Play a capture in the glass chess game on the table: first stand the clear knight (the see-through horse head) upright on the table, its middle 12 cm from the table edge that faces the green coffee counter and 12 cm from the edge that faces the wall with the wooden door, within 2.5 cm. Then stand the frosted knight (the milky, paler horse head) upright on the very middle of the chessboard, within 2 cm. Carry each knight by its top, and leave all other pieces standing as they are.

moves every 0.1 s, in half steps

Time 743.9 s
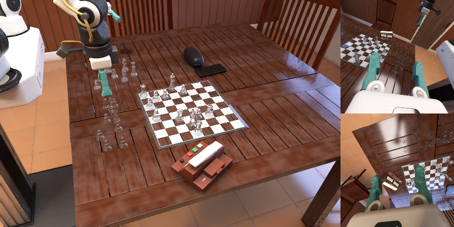C540 R457603401500600500469500595072e392507405 L440600510544525413411495454072e370527537

R498498499 L498498499
R498504499 L498504499
R498518499e502518499 L498518499e501520502
R499536498e502536499 L499536498e501538502
R499550498e502550499 L499550498e501550502
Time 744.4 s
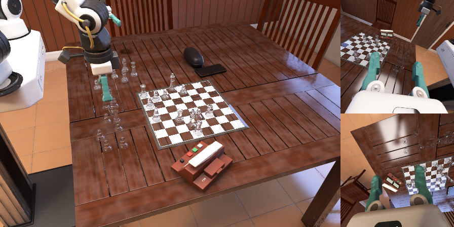C540 R457608401500600500469500595072e392511405 L440605510543525413411495454072e370531537

R500554500e504550501 L499554498e503552503
R498554499e504548501 L498552499e503552503
R498542501e498546501 L498542501e499544498
R498526499e492540500 L498524501e496532493
R498508499 L498508499
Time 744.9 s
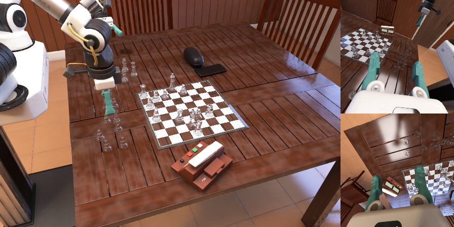C540 R457618401500600500469500595072e392522405 L441615510544525413411495454072e370542537

hold
hold
hold
hold
R502500501498496501500
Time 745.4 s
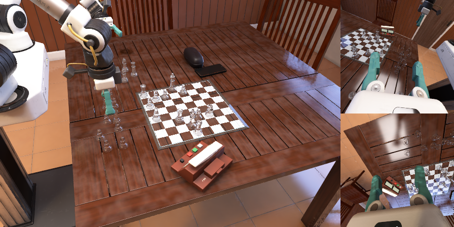C540 R457618401500600500469500595072e392523405 L440615510544525413411495454072e370542537

R506502507496492499500
R516506512494484500500
R524508518489478499497
R533512526485470498500
R538512530483466499495
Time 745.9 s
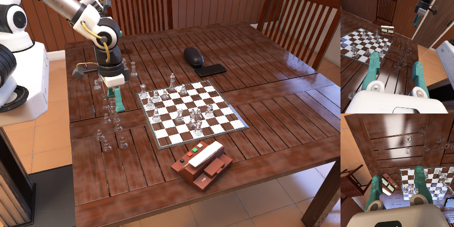C540 R463620405501600492453508588067e397523407 L440615510544525413411495454072e370542537

R539514532481464499500
R541514532481464499500
R540514530480464497500
R541512532480462497496
R541512532481462499500
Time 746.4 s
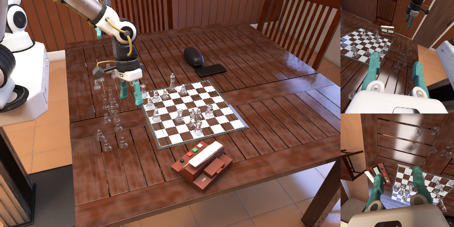C540 R473623413506597476429521567063e407527410 L440615510544525413411495454072e370542537

R541512532483462499500
R541514532483464499500
R541512532482464497497
R541512532480464497500
R541512532480462497500
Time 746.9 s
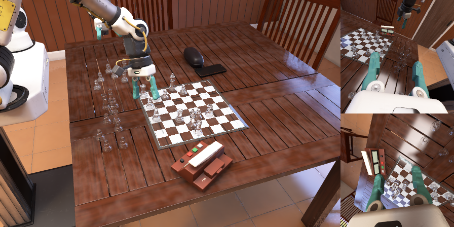C540 R482626420514593466414528542060e415532416 L440615510544525413411495454072e370542537

R541514532481462499500
R541512532481462499496
R543512531481462499500
R543512531483464499500
R543512531483464499500
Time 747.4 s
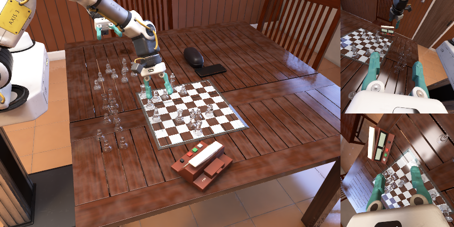C540 R494630428526586457405532505056e422538422 L440615510544525413411495454072e370542537

R541512532482462497497e519528536
R541512534480462497500e513530542
R541512534480462497500e511532545
R541512534481464499500e513532538
R541512532483464499496
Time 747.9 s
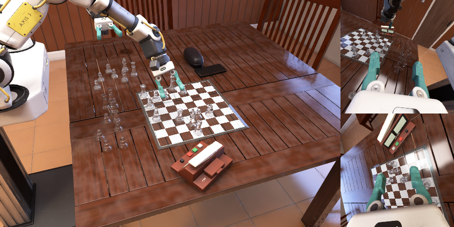C540 R504634437541579454409530471049e426545431 L440615510544525413411495454072e370542537

R543512531483462499500
R543512533481462499500
R541512534481462499500
R541514534480462497497
R541514532482462497500
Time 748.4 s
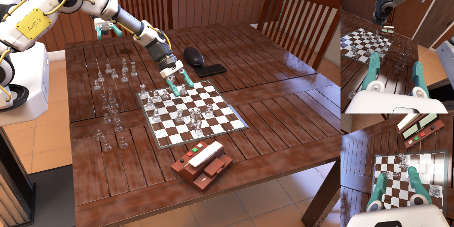C540 R514637444553573457421524444046e430553436 L440615510544525413411495454072e370542537

R543514531483462499500
R543514531483462499500
R543516531481462499496
R542518529481462499500
R541520527483464499500
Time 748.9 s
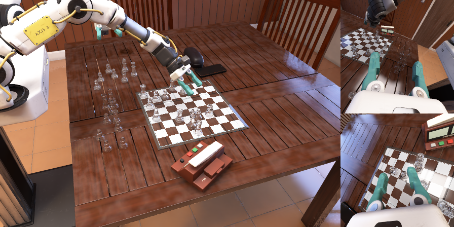C540 R526641453567566465445512417042e434561440 L440615510544525413411495454072e370542537

R541522525483464499500
R538524522485466498500
R531522514487470498500
R523520506489476499500
R513514500493484498500
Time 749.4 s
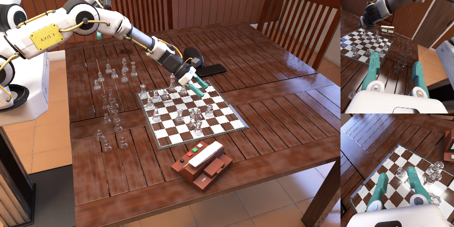C540 R533647458574562475467501406042e437570441 L440615510544525413411495454072e370542537

R508510498496490499500
R501504498
hold
hold
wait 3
R499496496
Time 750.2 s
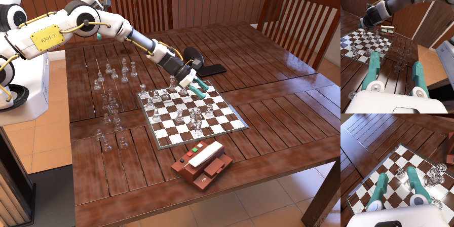C540 R534648458575562476470500405042e437571441 L440615510544524413411495454072e370542537

hold
hold
R497498497
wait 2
R501504498
R505512496500498500500
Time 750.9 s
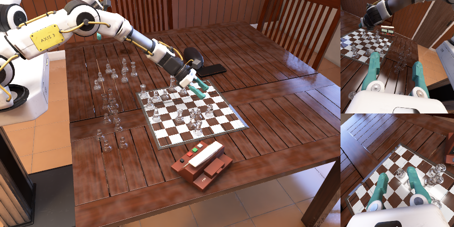C540 R534648458575562476470500405042e437571441 L440615510544524413411495454072e370542537

R513528494500496500500
R519542494500494500500
R523550493
R523548493500496500500
R519540492
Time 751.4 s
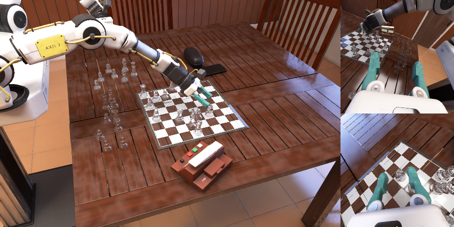C540 R539658456575562478472500404042e440582440 L440615510544525413411495454072e370542537

R513532494
R509522495
R505512496
R501504498
hold
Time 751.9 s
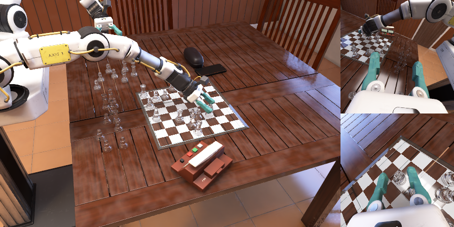C540 R541663456576562478473500404042e442590438 L440615510544525413411495454072e370542537

hold
R498498499499500498460
R498498499500500500460
R498498499500500500460
hold
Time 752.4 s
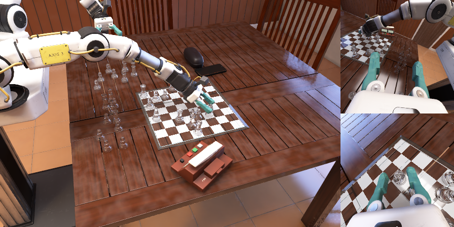C540 R541664456576562478473500404032e442590438 L440615510544524413411495454072e370542537

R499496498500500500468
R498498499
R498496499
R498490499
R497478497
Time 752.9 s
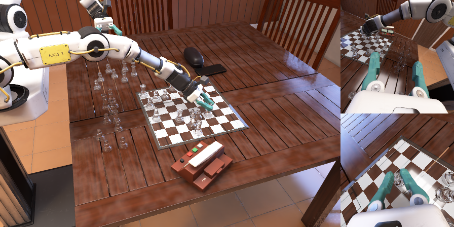C540 R541663456576562478473499404012e442589438 L440615510544525413411495454072e370542537

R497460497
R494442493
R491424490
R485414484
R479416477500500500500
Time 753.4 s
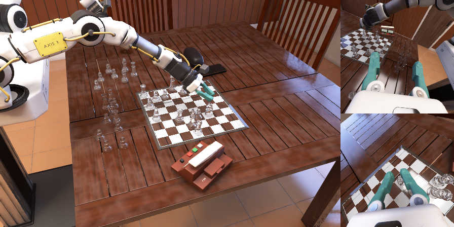C540 R540651455576562479473500404014e440575438 L440615510543524413411495454072e370542537

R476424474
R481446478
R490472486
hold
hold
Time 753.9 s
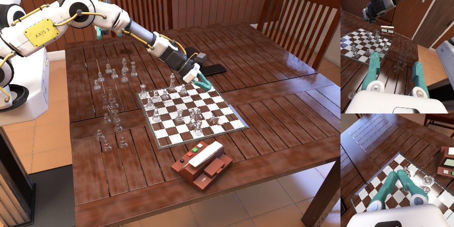C540 R537639451576562479473500404000e436563437 L440615510544524413411495454072e370542537

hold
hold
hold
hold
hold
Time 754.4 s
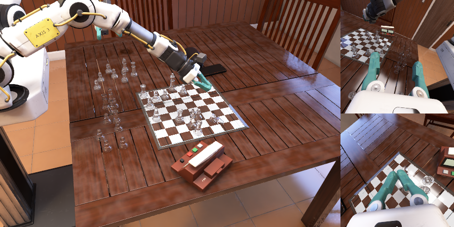C540 R537639451576562479473500404000e436563437 L440615510544525413411495454072e370542537

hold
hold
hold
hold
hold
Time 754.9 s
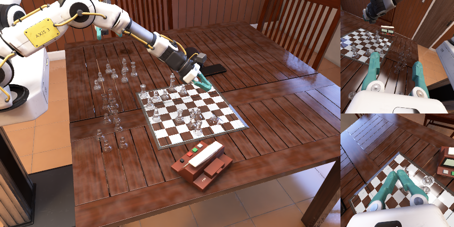C540 R537639451576562479473500404000e436563437 L440615510544525413411495454072e370542537

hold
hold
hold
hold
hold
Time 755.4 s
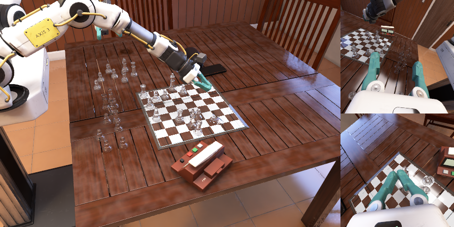C540 R537639451576562479473500404000e436563437 L440615510544525413411495454072e370542537

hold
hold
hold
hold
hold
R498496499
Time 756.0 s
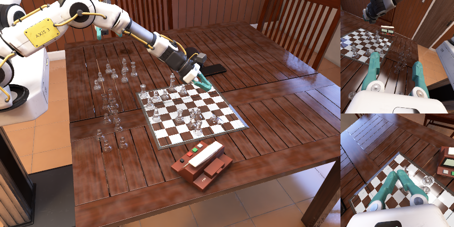C540 R537639451576562479473500404000e436563437 L440615510544525413411495454072e370542537

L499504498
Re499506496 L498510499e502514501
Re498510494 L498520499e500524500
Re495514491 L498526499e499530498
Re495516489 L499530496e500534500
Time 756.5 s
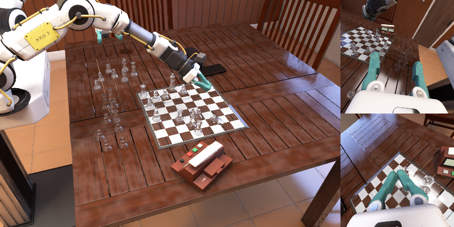C540 R536639451576562479473500404000e436565436 L440620510544525413411495454072e370546537

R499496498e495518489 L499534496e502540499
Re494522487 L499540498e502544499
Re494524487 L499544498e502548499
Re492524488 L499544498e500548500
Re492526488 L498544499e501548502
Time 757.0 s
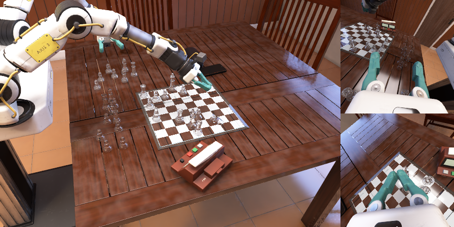C540 R537638451576562479473500404000e434569433 L440629510544524413411495454072e370556537

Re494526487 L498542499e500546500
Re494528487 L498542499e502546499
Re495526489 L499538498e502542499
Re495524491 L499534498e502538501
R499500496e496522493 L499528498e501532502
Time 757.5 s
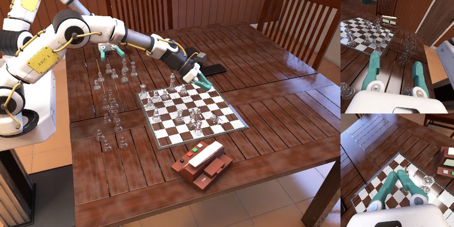C540 R537638451576562479473500404000e432575431 L440640510543524413411495454072e370566537

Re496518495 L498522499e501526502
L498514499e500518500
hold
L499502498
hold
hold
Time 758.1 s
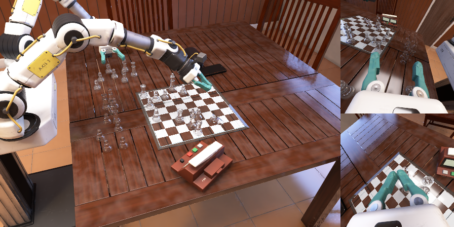C540 R537638451576562479473500404000e431577430 L440643510544524413411495454072e370570537

hold
R503506495501498502510
R512514490502496508533
R526528482504494513500
R539542476504490520540
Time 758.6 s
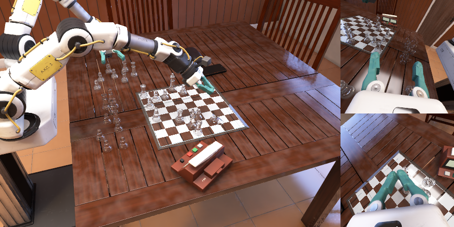C540 R539641450573565481475500403000e434580428 L440643510544524413411495454072e370570537

R542556473505488525540
R538564474506486527538
R527564479507488523500
R517558487506490519500
R507542494504492513500
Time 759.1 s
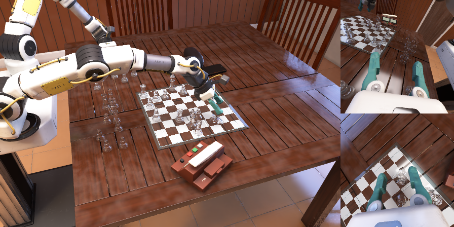C540 R547657445559580491485500401047e445596421 L440643510544525413411495454072e370570537

R501528496503494510500
hold
R498504499
hold
hold
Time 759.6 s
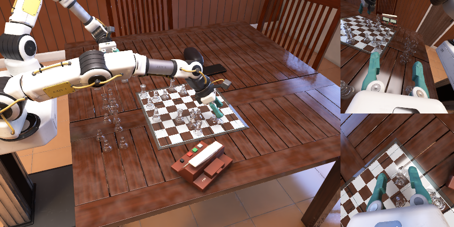C540 R548659445557582493487500401047e446601420 L440643510544525413411495454072e370570537

hold
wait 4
R498506501501500502500
R498514499
R499526498499500504500
R499532498499500504500
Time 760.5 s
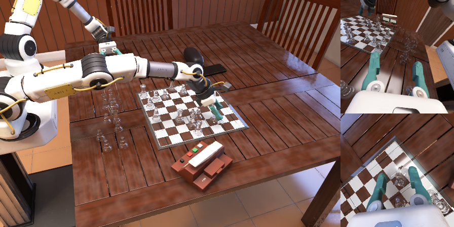C540 R548663445555583493487500401047e447603421 L440643510544525413411495454072e370570537

R499536498500500506500
R499534498
R499528498
R499522498
R499514498
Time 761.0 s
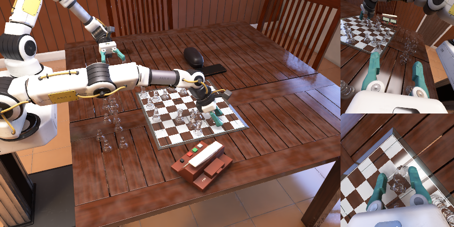C540 R548670444553584493487500401047e447612422 L440643510544525413411495454072e370570537

R498508499
hold
hold
R498498499
R498498499501500502486
hold
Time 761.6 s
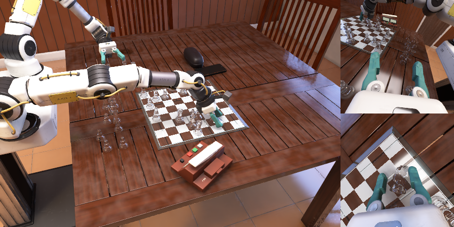C540 R549671445553584493487500401047e447614423 L440643510544525413411495454072e370570537

hold
hold
R497498497499500498467
hold
hold
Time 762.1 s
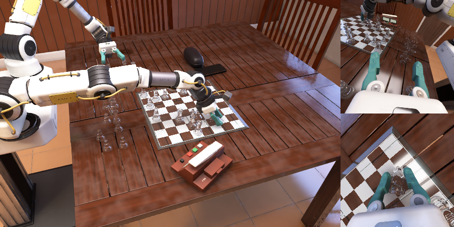C540 R549671445553584492487499401027e447614423 L440643510544525413411495454072e370570537

hold
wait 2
R496492499
R496484499
R498468499
R497454497
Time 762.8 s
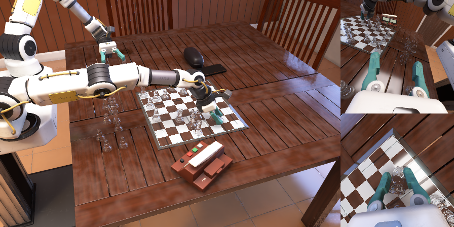C540 R548670445553584492487499401027e447612423 L440643510544525413411495454072e370570537

R498438494500500494500
R497426490500498485500
R495420483500496479500
R493424477499496477500
R493442477499496484500
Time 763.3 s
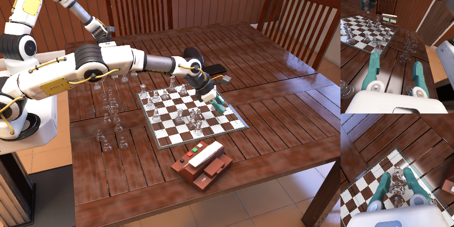C540 R548653442563577493489501401027e444593418 L440643510543524413411495454072e370570537

R495462483500498492500
R497482490
R499492496499500498500
hold
hold
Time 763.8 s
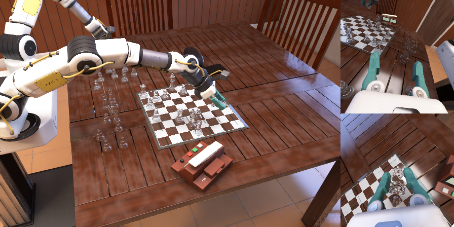C540 R548648440566575494490500401027e442588417 L440643510544525413411495454072e370570537

hold
R493494492499498498500
R487490485498496494500
R474488470499492490500
R463486459500488487500
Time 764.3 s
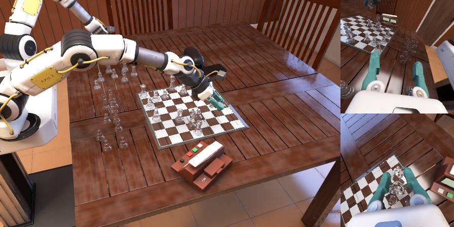C540 R545646436570571495493500400027e440583416 L440643510543524413411495454072e370570537

R450486444499484484500
R441486436498478480500
R433492434501474483500
R429494436502472487500
R427494438503472489500
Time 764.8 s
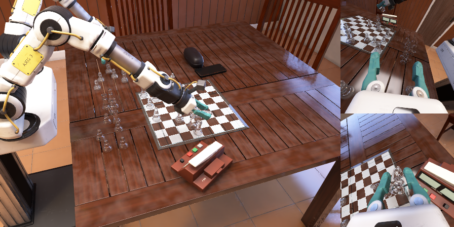C540 R532644424578562509511500401027e427568420 L440643510543524413411495454072e370570537

R426494441500470487500
R427498442502466491500
R423502444501464496500
R423506446500464500500
R422508448498462501500
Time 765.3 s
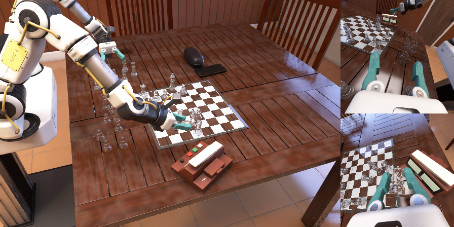C540 R512644409576557532539500408027e420562415 L440643510543525413411495454072e370570537

R423508450498462501500
R420508449499462502500
R420510447497462505500
R420510447494462508500
R420512447491462511500
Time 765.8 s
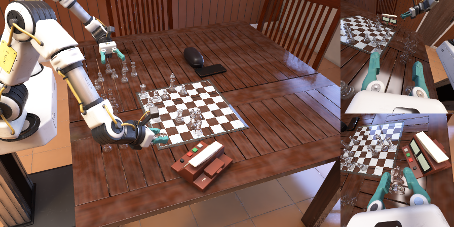C540 R495646398563560550562500422027e419560408 L440643510543525413411495454072e370570537

R420514447489462512500
R421520446485464513500
R421526444482466516500
R423536446480468516500
R428546448479470514500
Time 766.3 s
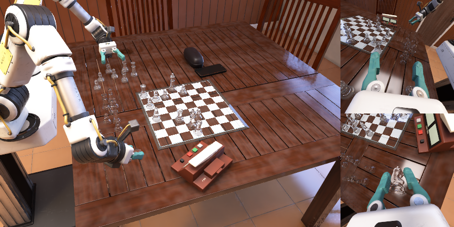C540 R474653385538573557583501444027e420561403 L440643510544525413411495454072e370570537

R436558454477474513500
R447564462478476511500
R460564470479480508500
R470558476483486507500
R481548485489492505500
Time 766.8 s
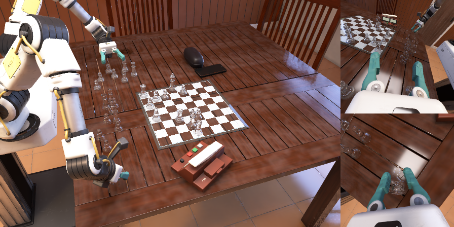C540 R463667378523583550591500457027e427567401 L440643510544525413411495454072e370570537

R491540492
R498528499
R500518500498500499519
hold
R498500501
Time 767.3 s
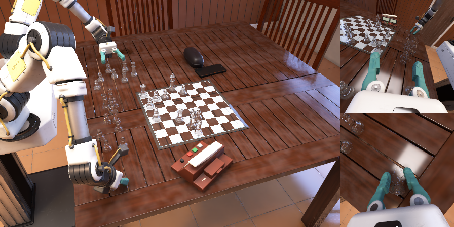C540 R462673377523584549591500458027e430570400 L440643510544525413411495454072e370570537

hold
hold
hold
R499498498498500501500
R499498498489504505500
R499498498476510511500
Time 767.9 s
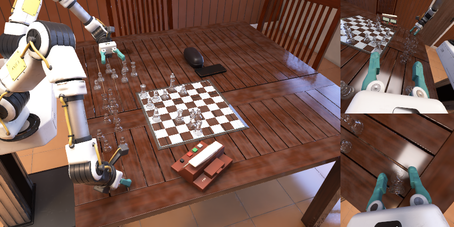C540 R462673377522586547591500458046e430569401 L440643510544525413411495454072e370570537

R498498499469512515500
R498498501468512518500
R498496499468512518500
R499498498468512518500
R497498497468512518500
